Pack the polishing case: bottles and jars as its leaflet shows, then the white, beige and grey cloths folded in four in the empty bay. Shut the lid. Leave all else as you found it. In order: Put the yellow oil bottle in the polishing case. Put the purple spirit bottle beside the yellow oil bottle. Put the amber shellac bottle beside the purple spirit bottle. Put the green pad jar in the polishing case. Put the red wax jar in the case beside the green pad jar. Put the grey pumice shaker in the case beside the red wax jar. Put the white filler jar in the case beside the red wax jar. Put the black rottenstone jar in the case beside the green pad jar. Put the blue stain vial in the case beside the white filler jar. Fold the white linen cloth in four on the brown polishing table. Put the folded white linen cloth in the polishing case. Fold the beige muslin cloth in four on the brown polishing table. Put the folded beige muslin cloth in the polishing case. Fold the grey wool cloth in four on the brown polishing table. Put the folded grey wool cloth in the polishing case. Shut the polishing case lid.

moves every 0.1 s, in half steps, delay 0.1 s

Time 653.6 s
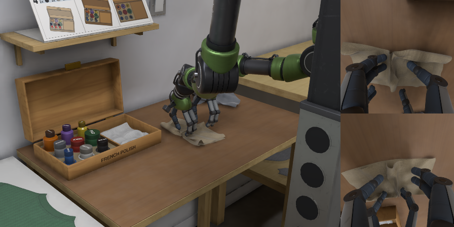C523 R536669629492599488566496425060t500461646i512538647m488538647e619593572 L517675619512599505436504576039t500527644i512471646m488472646e534590522

hold
Lt500504501
hold
Lt500501501i500501500m500501500
Lt500501501m500502500
L501506496t500499501i500503500m500504500
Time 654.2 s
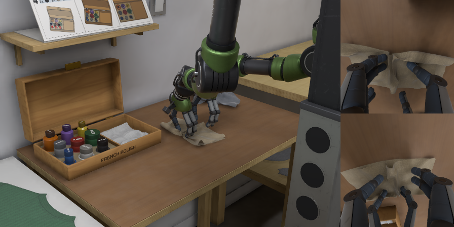C523 R536669629492599488566496425060t500461646i512538647m488538647e618593572 L517676619513599505435504576042t500529645i512470647m488470647e534590523

Lt500493499i500507499m500507499
Lt500484495i500514497m500513496
Lt500481494i500515496m500515496
Lt500489497i500510498m500509498
Lt500498501i500504501m500503501
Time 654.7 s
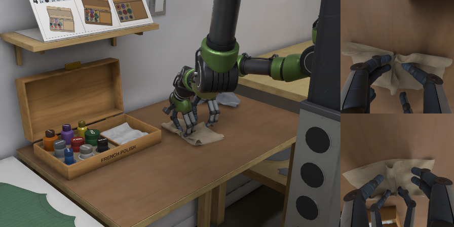C523 R536669629492599488566496425060t500461646i512538647m488538647e618593572 L518676619513599505435505576016t500515641i512481644m488482644e534590523

L501500499t500503503i500500502
Lt500504502m500499501
Lt500506502i500496501m500496501
Lt500510502i500493502m500493501
Lt500510502i500492502m500492501
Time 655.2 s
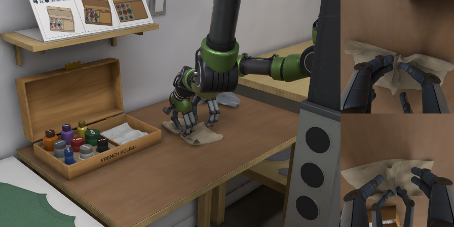C523 R536669629492599488566496425060t500461646i512538647m488538647e619593572 L518676619513599504435505576014t500516643i512484644m488484645e534590523

Lt500509502i500491502m500494501
L501502496t500508502i500492502
Lt500501501i500499501m500501500
Lt500494499i500506499m500506499
L501504496t500486496i500512497m500511497
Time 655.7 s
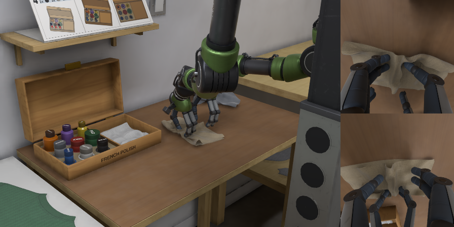C523 R536669629492599488566496425060t500461646i512538647m488538647e618593572 L518676619513599505435504576030t500524645i512477646m488476646e534590523

Lt500484494i500514496m500513496
L503500497t500484494i500514496m500513496
Lt500492497i500508498m500508498
L503496497t500496500i500505500m500505500
Lt500498500i500503500m500502500
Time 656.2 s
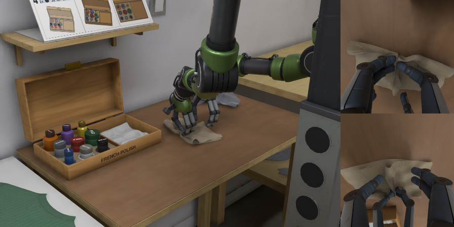C523 R536669629492599488566496425060t500461646i512538647m488538647e619593572 L518676619513599505435505576001t500508640i512490643m488490643e534590523

Lt500493498i500507498m500506498
Lt500494498i500506498m500506498
L500498497t500488495i500511496m500511496
L501496496t500487494i500512495m500511496
Lt500482490i500517492m500515493
Lt500480489i500518492m500517493
